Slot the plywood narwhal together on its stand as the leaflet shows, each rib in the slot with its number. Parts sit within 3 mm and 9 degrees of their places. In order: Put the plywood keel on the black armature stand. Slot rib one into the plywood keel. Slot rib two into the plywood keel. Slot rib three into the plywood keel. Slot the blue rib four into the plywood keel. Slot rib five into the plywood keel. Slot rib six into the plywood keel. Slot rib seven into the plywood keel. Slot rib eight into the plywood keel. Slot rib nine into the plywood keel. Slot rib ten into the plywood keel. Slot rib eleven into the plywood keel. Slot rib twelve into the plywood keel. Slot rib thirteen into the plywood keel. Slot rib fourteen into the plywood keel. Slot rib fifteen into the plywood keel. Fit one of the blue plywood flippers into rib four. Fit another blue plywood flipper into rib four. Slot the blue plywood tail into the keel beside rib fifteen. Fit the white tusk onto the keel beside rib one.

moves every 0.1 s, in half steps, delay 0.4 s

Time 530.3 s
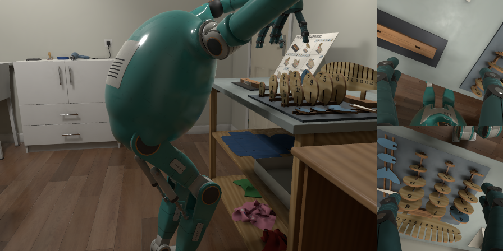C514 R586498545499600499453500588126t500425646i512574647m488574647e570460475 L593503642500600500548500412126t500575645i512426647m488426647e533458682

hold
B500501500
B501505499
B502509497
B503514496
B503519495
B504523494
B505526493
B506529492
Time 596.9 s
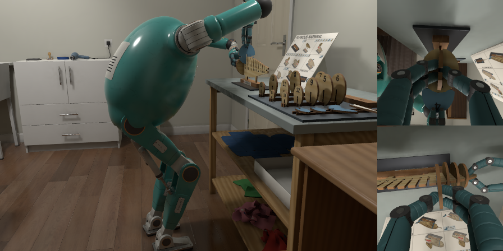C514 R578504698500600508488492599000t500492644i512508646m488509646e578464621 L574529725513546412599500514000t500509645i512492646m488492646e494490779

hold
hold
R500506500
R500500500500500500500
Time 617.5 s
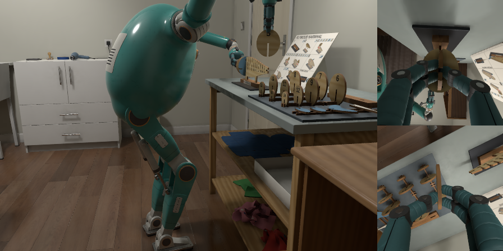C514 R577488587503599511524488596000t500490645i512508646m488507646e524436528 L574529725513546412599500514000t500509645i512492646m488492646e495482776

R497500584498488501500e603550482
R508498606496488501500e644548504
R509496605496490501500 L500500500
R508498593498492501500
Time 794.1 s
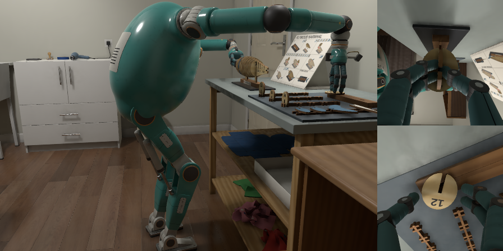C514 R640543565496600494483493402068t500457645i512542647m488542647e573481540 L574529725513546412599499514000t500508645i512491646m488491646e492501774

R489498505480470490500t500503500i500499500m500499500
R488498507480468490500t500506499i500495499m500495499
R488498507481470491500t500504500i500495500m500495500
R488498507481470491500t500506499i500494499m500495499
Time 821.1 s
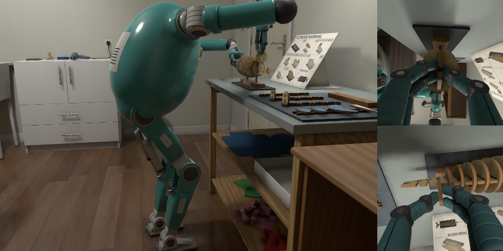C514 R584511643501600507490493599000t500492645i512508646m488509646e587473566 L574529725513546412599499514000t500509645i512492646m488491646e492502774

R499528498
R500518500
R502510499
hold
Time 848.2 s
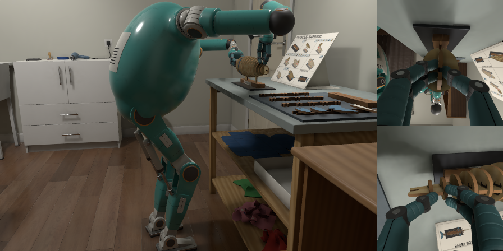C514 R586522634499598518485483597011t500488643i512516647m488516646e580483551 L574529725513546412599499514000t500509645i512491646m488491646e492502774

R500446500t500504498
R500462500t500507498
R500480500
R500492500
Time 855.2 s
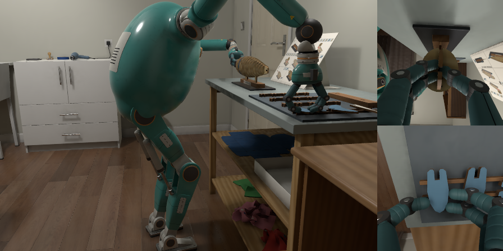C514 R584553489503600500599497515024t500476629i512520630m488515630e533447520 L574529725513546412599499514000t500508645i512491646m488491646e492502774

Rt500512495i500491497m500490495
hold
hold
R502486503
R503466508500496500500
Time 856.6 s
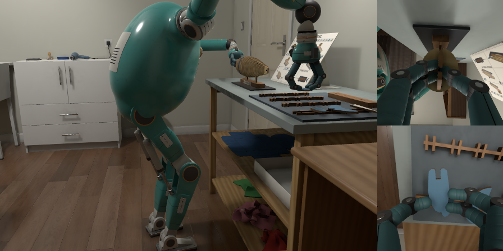C514 R590538511503600501594497535021t500479629i512519630m488515631e527438523 L574529725513546412599499514000t500508645i512491646m488491646e492502774

R526494607502478499500
R526494607500478500500
R528492606500478500500
R527492604502478499500
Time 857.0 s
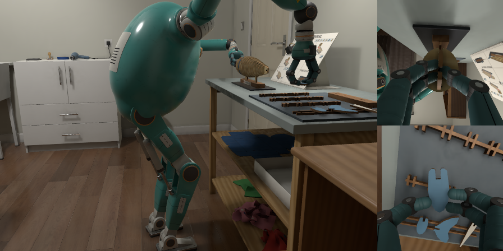C514 R596536534503600502587497550021t500479629i512519630m488515631e531439524 L574529725513546412599499514000t500508645i512491646m488491646e492502774

R527492604502478499500
R527494604500478500500
R528494606500478500500
R528494606502480499500
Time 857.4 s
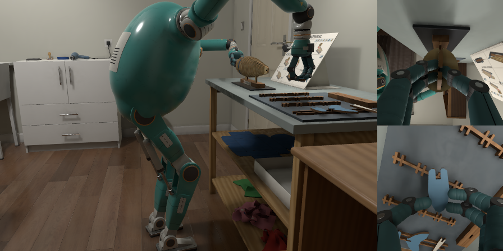C514 R602535557503600502577497564021t500479629i512519630m488515631e540446523 L574529725513546412599499514000t500508645i512491646m488491646e492501774

R527494604502480499500
R527492604500478500500
R526492607500478500500e579566564
R525494608500478500500e572552571
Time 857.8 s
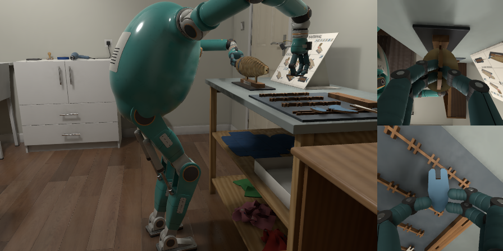C514 R607533577503600502567497574021t500479629i512519630m488515631e551458524 L574529725513546412599499514000t500508645i512491646m488491646e492501774

R521496606500478500500
R518496606502478499500
R512498608502478499500
R506498610500478500500
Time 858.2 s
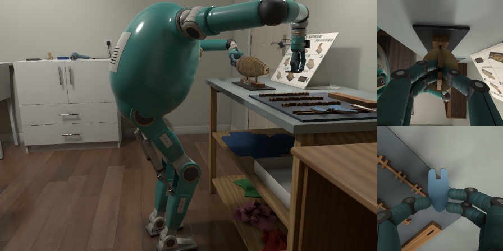C514 R613532603502600503552497585021t500479629i512519630m488515631e572478539 L574529725513546412599499514000t500508645i512491646m488491646e492502774

R503500609500478500500
R497502608500476497500
R490502609500476497500
R485504608502478499500
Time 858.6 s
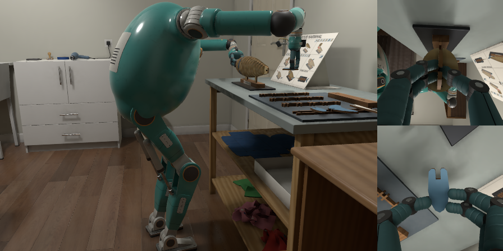C514 R616531627502600503537496593021t500479629i512519630m488515631e584485558 L574529725513546412599499514000t500508645i512491646m488491646e492502774

R482504607500480500500e511500593
R481506606500478500500e505496595
R481504606502478499500e499496597
R479506607502478499500e493498599
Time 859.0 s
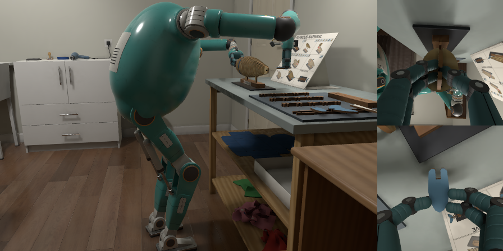C514 R615531650502600504521496598021t500479629i512519630m488515631e589488579 L574529725513546412599499514000t500508645i512491646m488491646e492502774

R479506607502478499500e487496601
R480506609502478499500e479492604
R479506607502478499500
R475506598502480499500
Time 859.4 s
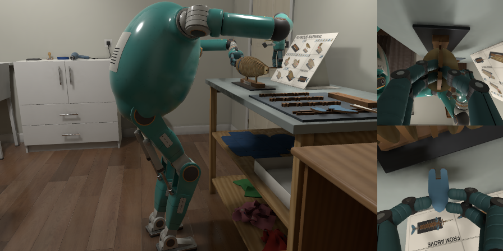C514 R611532671501600504506496600021t500479629i512519630m488515631e590487595 L574529725513546412599499514000t500508645i512491646m488491646e492501774

R472508580500482497500
R471508546
R475510516
R486506501501500502500
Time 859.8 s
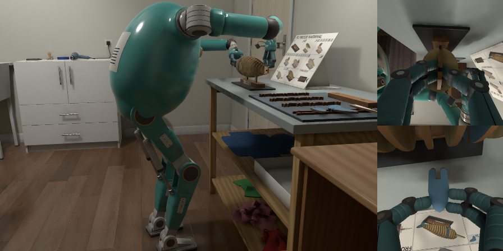C514 R606534697501600504488496599021t500479629i512519630m488515631e584485623 L574529725513546412599499514000t500508645i512491646m488491646e492502774

R494502499
hold
hold
R497498500497500500500
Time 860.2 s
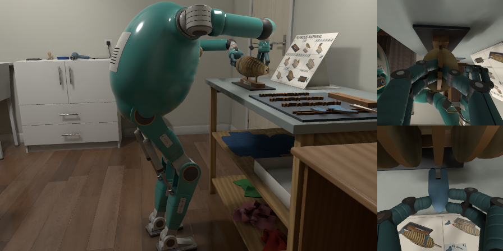C514 R601536703501600504483496599021t500479629i512519630m488515631e581486628 L574529725513546412599499514000t500508645i512491646m488491646e492502774

R496494501496500501500
R493496500
R489498498498500501500t500512493m500490496
R485500496
R479500495
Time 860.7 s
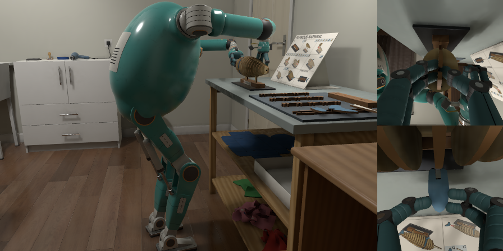C514 R600535703501600503483497599021t500479629i512519630m488515631e581486629 L574529725513546412599499514000t500508645i512491646m488491646e492502774

R479502495
R478502497
R480502497
R484502499
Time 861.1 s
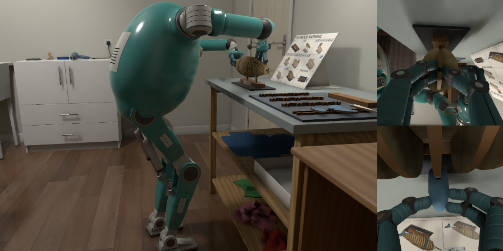C514 R598535702500600502483498599020t500479629i512519630m488515631e581486629 L574529725513546412599499514000t500508645i512491646m488491646e492502774

hold
R493502500
hold
hold
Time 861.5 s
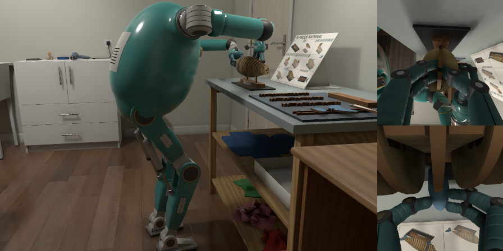C514 R594535701501600502484498599020t500480629i512519631m488515632e582487627 L574529725512546412599499514000t500508645i512491646m488491646e492502774

R500500500500500500500
hold
hold
hold
R500500500
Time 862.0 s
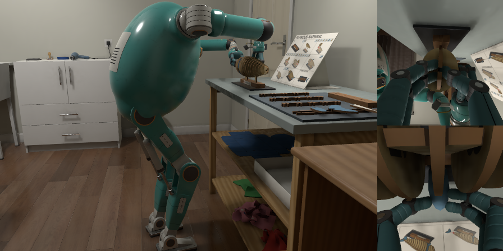C514 R594535701500600502484498599020t500480629i512519631m488515632e582487627 L574529725513546412599499514000t500508645i512491646m488491646e492502774

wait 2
Rm500490494
Rt500511494
Rt500505497i500496498m500495497
Rt500499500i500500501m500501500
Rt500498500i500502500m500502500
Rt500497500i500503500m500503500
Rt500497500i500504500m500504500
Rt500499500i500501500m500506500
Rm500504499
hold
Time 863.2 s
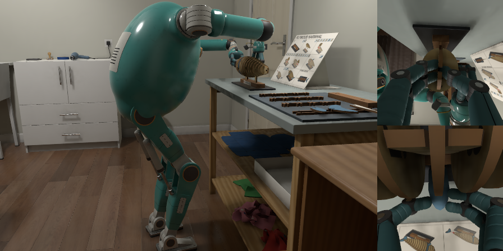C514 R594535701500600502484498599022t500479629i512520631m488516632e582487627 L574529725513546412599499514000t500508645i512491646m488491646e492502774

R506500501t500501501
R515500504t500502501i500499500m500499500
R524500505t500502500m500498499
R528500504t500504499i500497499m500497499
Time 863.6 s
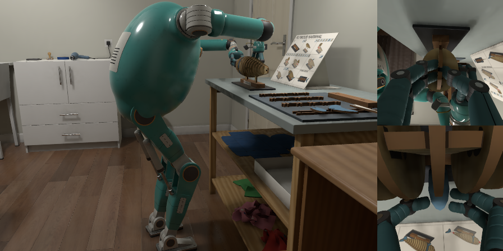C514 R594535701500600502484498599027t500477629i512522631m488521632e582487627 L574529725513546412599499514000t500508645i512491646m488491646e492502774

R525504507t500505500i500495500m500495500
R519512509502502499500t500504500i500495500m500495500
R512512506502502496500i500495500m500495500
Rt500503500i500495500m500495500
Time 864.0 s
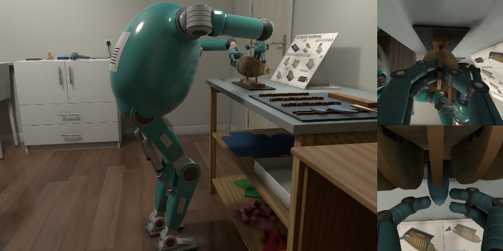C514 R598535702500600502484498599025t500479629i512521631m488520631e581486629 L574529725513546412599499514000t500508645i512491646m488491646e492502774

Ri500496500m500496500
Rt500503500i500497500
Rt500499500i500499500m500499500
Rt500502498i500497499m500497499
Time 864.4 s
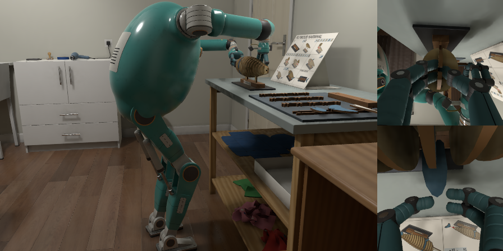C514 R601537703502600503484497599015t500483629i512515630m488515630e580487630 L574529725513546412599499514000t500508645i512491646m488491646e492502774

Rt500502500i500499500m500499500
R496502501500502500500t500502499i500498499m500498499
R489502498t500499501i500500501m500501501
R483502497t500501501
R483498497
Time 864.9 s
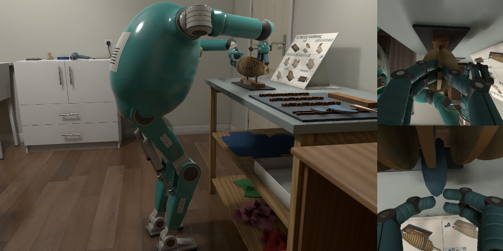C514 R601537703502600503484497599010t500485629i512512630m488512630e580487630 L574529725513546412599499514000t500508645i512491646m488491646e492502774

R482496499
R479498498i500500499
R482500499500500503500t500502499
Rt500502499i500499498
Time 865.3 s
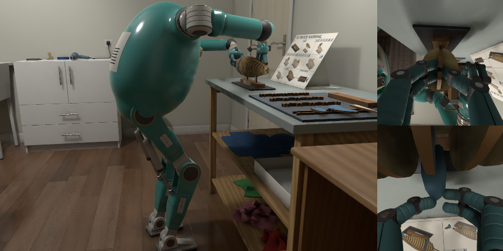C514 R599537703502600503485497599009t500486630i512512631m488511631e581488629 L574529725512546412599499514000t500508645i512491646m488491646e492502774

R496500501t500502499i500498499
R500500503t500502499
R502500503i500497499
R507500502i500496498
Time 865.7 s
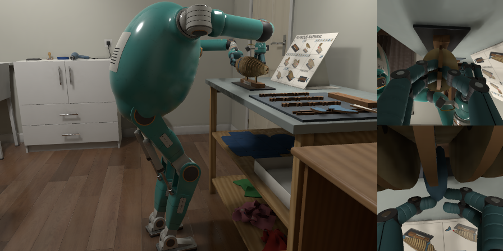C514 R597537703502600503486497599009t500487630i512513631m488511631e581488628 L574529725512546412599499513000t500508645i512491646m488491646e492502774

R510498503
R511498502
R508498501i500499500
Rt500499501i500501501
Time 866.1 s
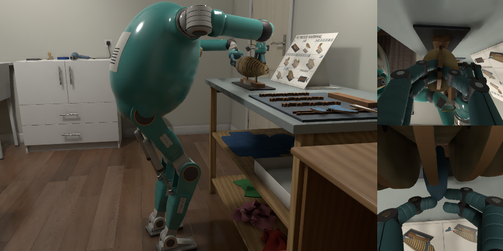C514 R597537703501600503486497599008t500487630i512513631m488511631e581488629 L574529725513546412599499514000t500508645i512491646m488491646e492502774

hold
hold
R506486495500506500500
R513468488500518500500
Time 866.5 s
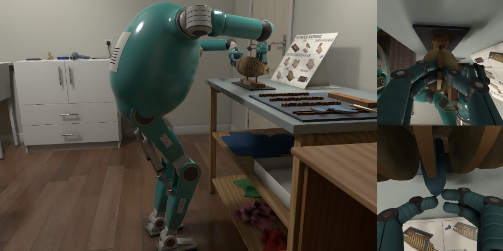C514 R599537703501600503486497599005t500488629i512510629m488511631e580487629 L574529725513546412599499514000t500508645i512491646m488491646e492502774

R518446467502538499500
R520438443499558498500
R524458418499566498500e531488428
R525484405500568500500e533492406 Lt500481490i500516492m500518491
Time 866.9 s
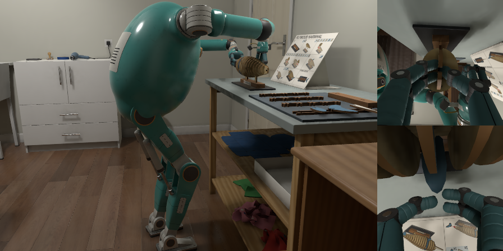C514 R600535703501600503489497599006t500488630i512511630m488511631e580487629 L574529725513546412599499514000t500508645i512491646m488491646e492502774

R525500395500568500500e530492399
R525502395500566500500e523494402
R526504397498566501500e514488403
R526502397498566501500e506486406
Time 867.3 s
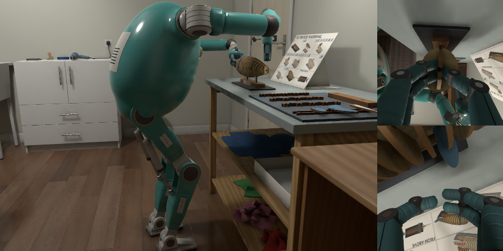C514 R605525689504600502531497595007t500488630i512511630m488511631e585483619 L574529725513546412599499514000t500508645i512491646m488491646e492502774

R526502397500566500500e501492410
R525504395500566500500
R522506395500566500500
R521502396499566498500
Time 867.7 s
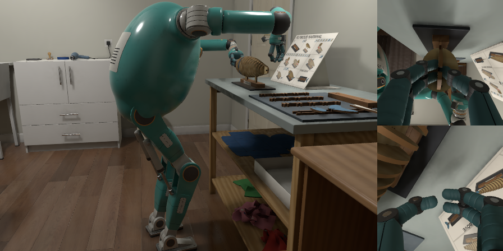C514 R611525663505600500577496564007t500488630i512511630m488511631e591480592 L574529725513546412599499514000t500508645i512491646m488491646e492501774

R516504397497566500500
R511506396498568501500t500496500i500504501m500504500
R505508395500568500500t500488500i500513501m500512500
R501508393499566498500t500487500i500514500m500513500e463482416
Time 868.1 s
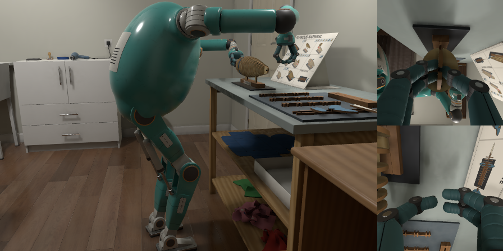C514 R616526640505600497598495519007t500488630i512511630m488511631e588480572 L574529725513546412599499514000t500508645i512491646m488491646e492502774

R497508394499566498500e457476417
R492510394500566500500
R488512395500566500500i500502500
R485512395500566500500
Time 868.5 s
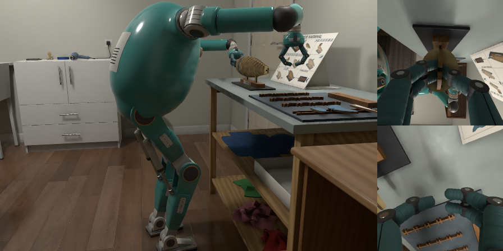C514 R617527617504600494595495469024t500479630i512520631m488520631e582478554 L574529725513546412599499514000t500508645i512491646m488491646e492502774

R482512397499566498500
R482512394499566498500
R483512396500566500500
R483510396500566500500
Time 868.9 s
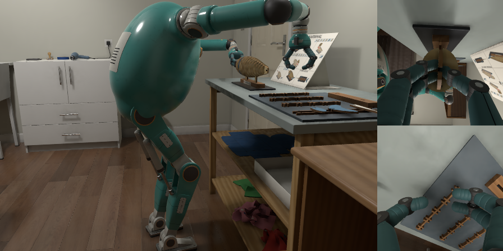C514 R615529597502600493573494432034t500474630i512525631m488525631e573474541 L574529725513546412599499514000t500508645i512491646m488491646e492502774

R482512397499564498500
R482512394499564498500
R482512394502564499500
R482512394502566499500
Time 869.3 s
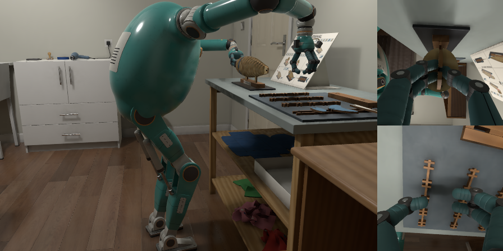C514 R610532571498600493525493403034t500474630i512525631m488525631e556463526 L574529725513546412599499514000t500508645i512491646m488491646e492502774

R482512394499566498500
R482512394499564498500
R482512394500564500500e472482496
R481512395500566500500
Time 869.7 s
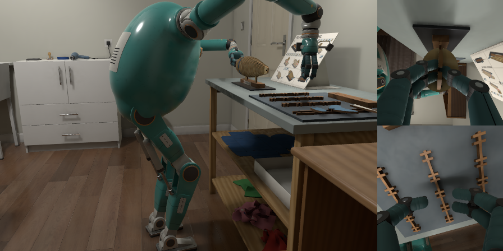C514 R606535548496600495476494403034t500474630i512525631m488525631e544452523 L574529725513546412599499514000t500508645i512491646m488491646e492502774

R482512397499566498500
R482512394499564498500
R482512394500564500500
R482514397500564500500
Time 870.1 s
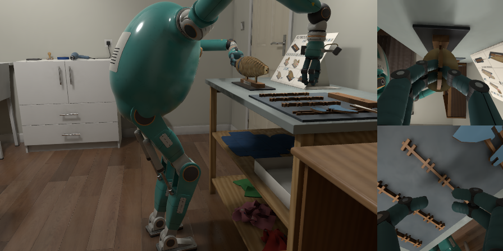C514 R602538525495600497433494426034t500474630i512525631m488525631e538447522 L574529725513546412599499514000t500508645i512491646m488491646e492502774

R483520409499554498500
R486526426499540498500
R493528453500522500500
R497526475
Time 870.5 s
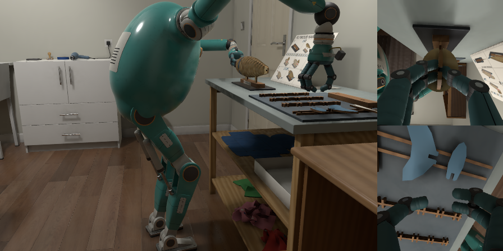C514 R598540503494600499406494467034t500474630i512525631m488525631e538448522 L574529725513546412599499514000t500508645i512491646m488491646e492502774

R499516491
R499504498
hold
hold
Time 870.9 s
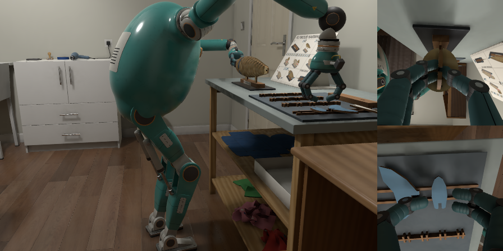C514 R596546491494600501401494486034t500474630i512525631m488525631e541452521 L574529725513546412599499514000t500508645i512491646m488491646e492502774

R502512499499502498500
R502526499
R502528499499500498500
R502522499
R500514500
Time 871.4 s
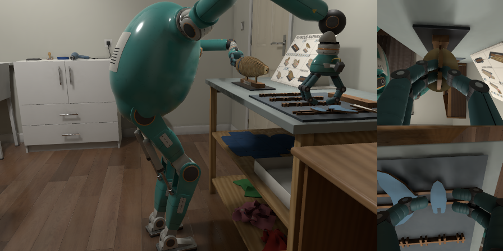C514 R596547491494600500401494486034t500474630i512525631m488525631e541452521 L574529725513546412599499514000t500508645i512491646m488491646e492502774

R500510500
hold
Rt500499500
R498506501501500502500
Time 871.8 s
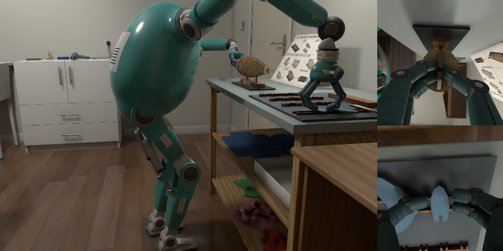C514 R596552491496600499401495486034t500474630i512525631m488525631e542454521 L574529725513546412599499514000t500508645i512491646m488491646e492502774

Rt500505500i500496500m500495499
Ri500495500
Ri500495500m500495500
Ri500495500m500495500
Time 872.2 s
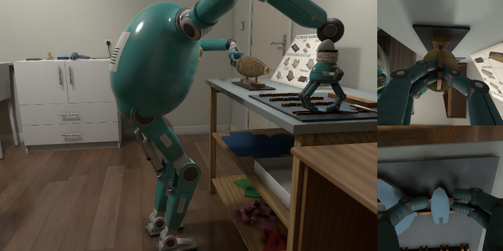C514 R596552490497600499401496486033t500474629i512525631m488525631e542454521 L574529725513546412599499514000t500508645i512491646m488491646e492502774

Rt500503500i500495500m500495500
Ri500495500m500495500
Rt500499500i500495500m500500499
Ri500495500m500501500
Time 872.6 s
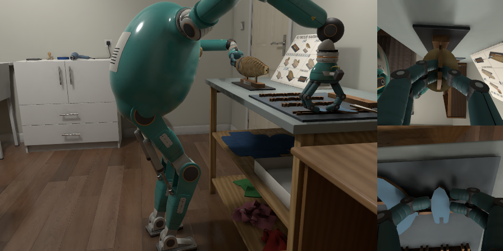C514 R597552490497600500401497486026t500477629i512521631m488520631e542454521 L574529725513546412599499514000t500508645i512491646m488491646e492502774

Ri500495500
Ri500495500
Rt500503500i500499499m500498500
Rt500505499i500498498m500497499
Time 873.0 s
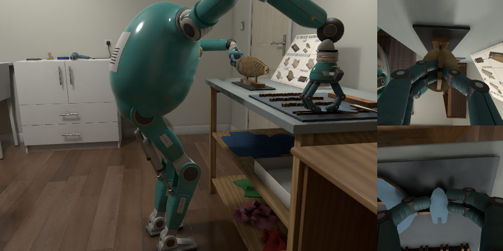C514 R596552490497600500401497486022t500478629i512515631m488518631e542454521 L574529725513546412599499514000t500508645i512491646m488491646e492502774

Rt500506499i500498498
Ri500497498m500497499
Ri500496498
Ri500495498
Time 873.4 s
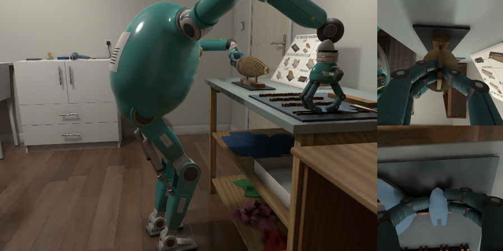C514 R596552490496600499401496486021t500477629i512513631m488518631e542454521 L574529725513546412599499514000t500508645i512491646m488491646e492502774

Rt500506498m500496498
R497502502
R498488504501496502500t500507498i500494497m500495498
R498468511501486502500
